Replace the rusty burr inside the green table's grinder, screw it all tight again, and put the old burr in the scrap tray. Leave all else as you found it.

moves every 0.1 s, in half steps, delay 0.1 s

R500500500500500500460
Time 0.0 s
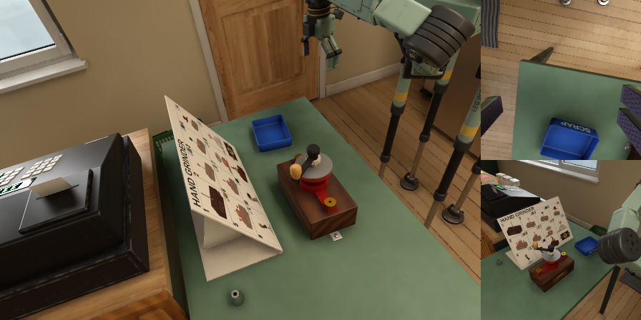C544 R542622479500600500547500412120e588579403

R494494492500500500460e493510495
R484484481500500500460e481528489
R471468463500500500460e481530489
R457454448500500500460e492516493
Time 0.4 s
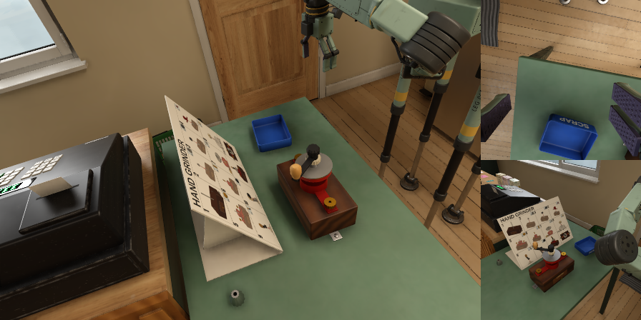C544 R540620477500600500547500412103e586581402

R449442436500500500460
R444436432500500500460
R444438432498500501466
R445440433
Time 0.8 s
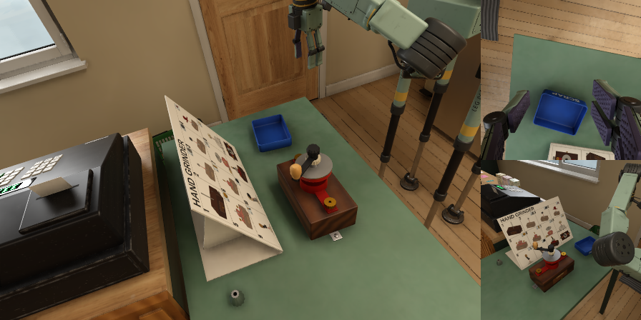C544 R529608464500600501547501412066e584583401

R456454446
R468472462e498488510
R483488479e505488506
R493496490
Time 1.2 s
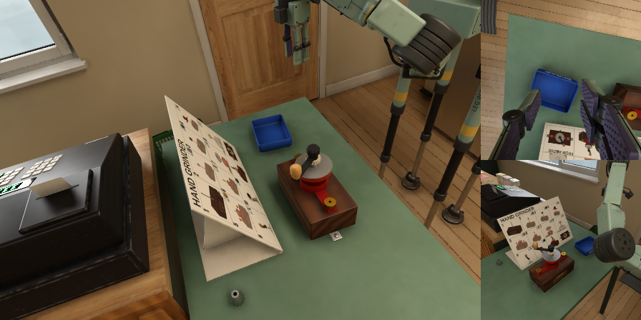C544 R521599454500600500547500412046e583582404

hold
hold
hold
B501502500
B503506500
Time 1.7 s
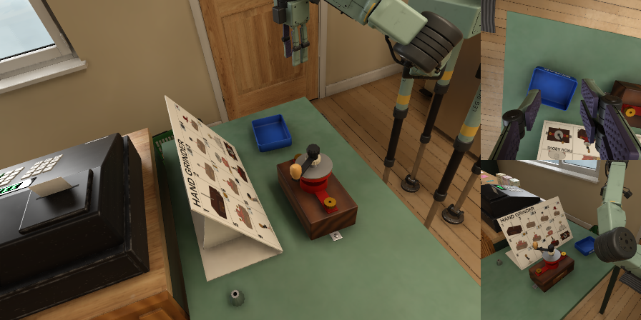C544 R520599453500600500547500412046e583581404

B506511500
B509517500
B512523500
B514527500
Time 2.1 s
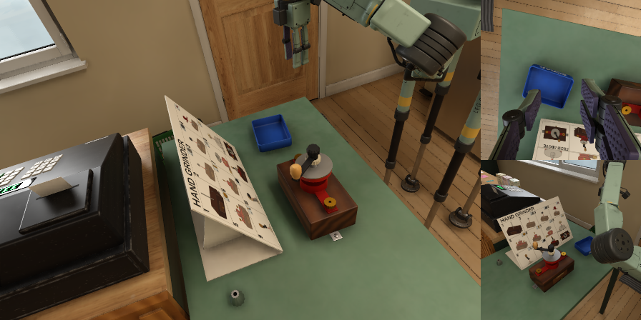C544 R520599448500600500547500412046e583581399

B517532500
B519536500
B520539501
B521541501
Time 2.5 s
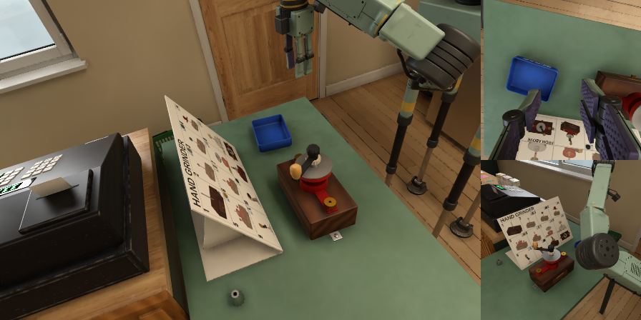C544 R521599434500600500547500412046e583581385

B522543500
B523543500
B523544500
B523544500
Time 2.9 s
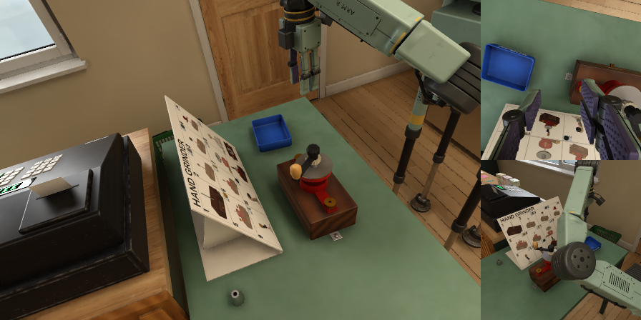C544 R521599413500600500547500412046e584581365

B522542500
B521540501
B519536501
B517532500
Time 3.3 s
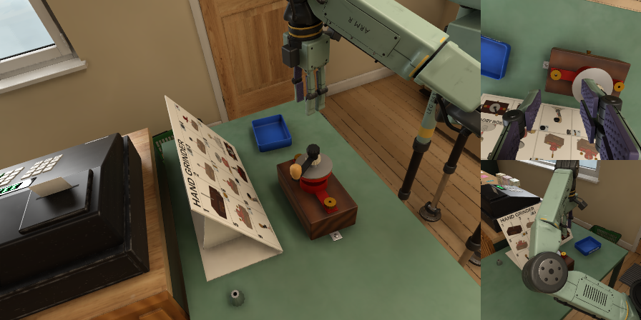C544 R521599393500600500547500412046e584581344

B515529500
B512524500
B509518500
B507513500
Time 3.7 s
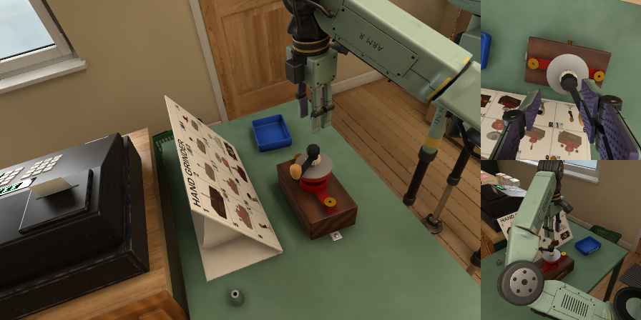C544 R522599379500600500548500412046e584581330

B504507500
hold
hold
hold
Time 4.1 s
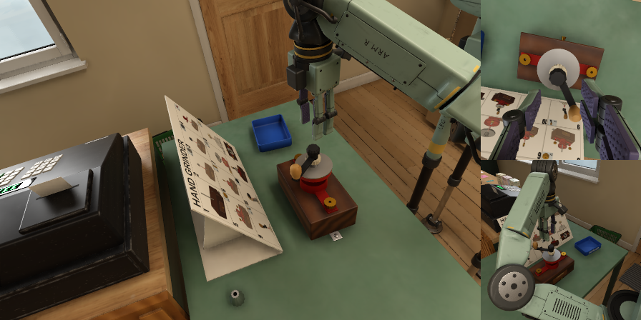C544 R522599375500600500548500412046e584581326

hold
hold
hold
R501512502
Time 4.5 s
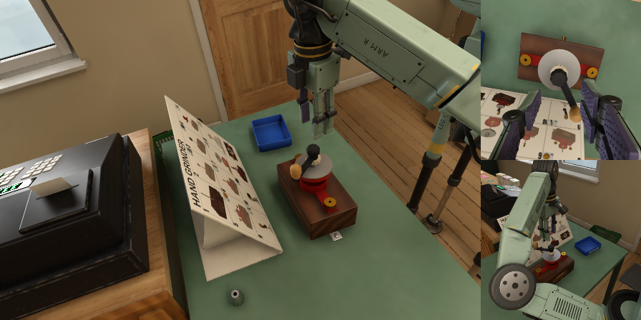C544 R522599375500600500547500412046e584581327

R499528503
R500552504
R498566505
R500566504
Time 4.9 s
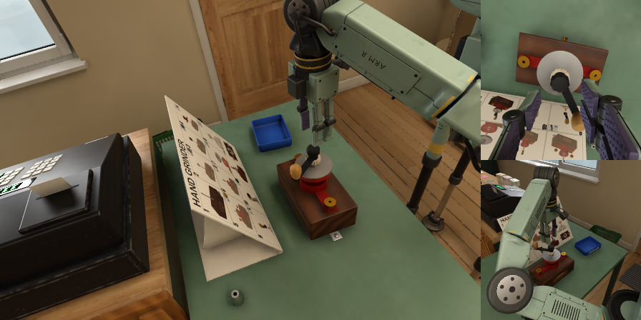C544 R522607376500600500547500412046e584583325

R499554503
R500538500
R500524500
R500512500
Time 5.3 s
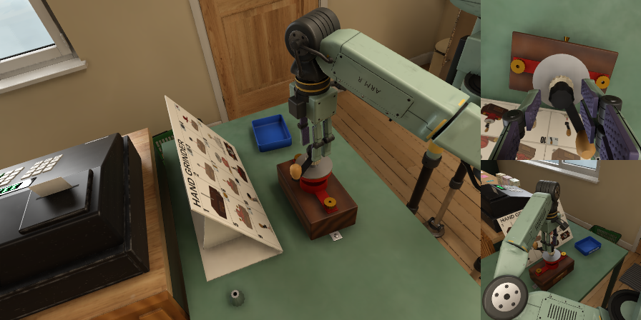C544 R521617376500600500548500412046e584589321

R500504500
hold
hold
R500500500500500500460
R500500500500500500460
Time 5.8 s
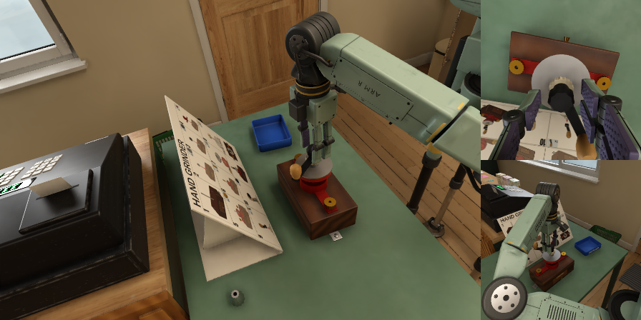C544 R521618376500600500547500412046e585590321

R500500500500500500460
R500500500500500500460
R500500500500500500464
hold
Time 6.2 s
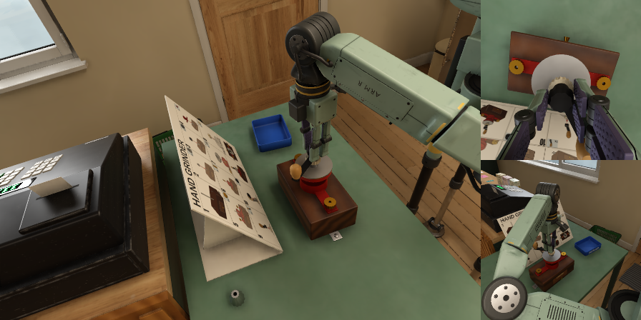C544 R521618376500600500548500412029e585590321

hold
hold
hold
hold
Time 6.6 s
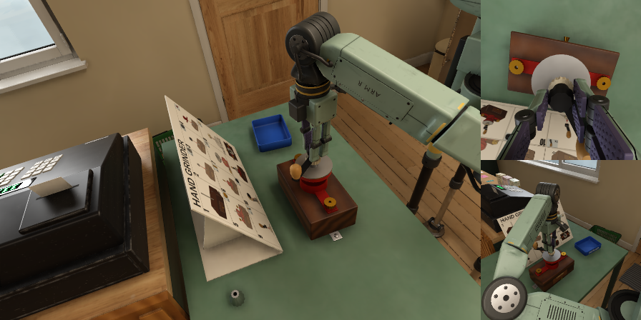C544 R521618376500600500547500412028e585590321

R500500500500486500500
R500500500500460500500
R500500500502428499500e527462509
R500500500502400499500e521472507
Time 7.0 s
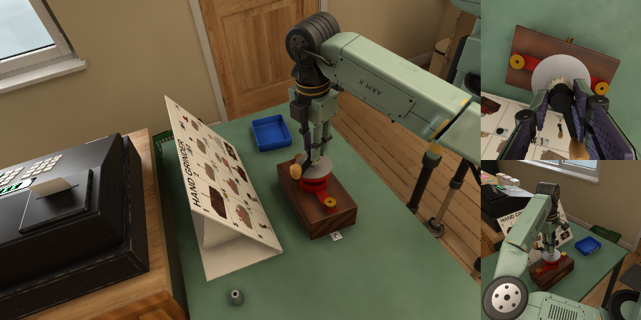C544 R521618376500600500563500422028e586588321

R500500500500382500500e511488504
R500500500500378500500e500500500
R500500500500374500500e502498499
R500500500500378500500e500500500
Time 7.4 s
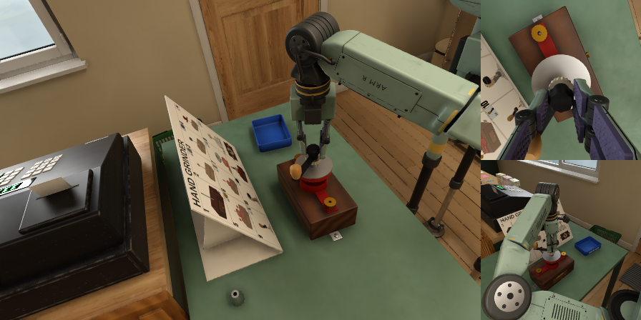C544 R521618376500600500600500496028e588584322

R500500500500376500500e503498501
R500500500500376500500e500500500
R500500500500376500500e503496501
R500500500500374500500e502500499
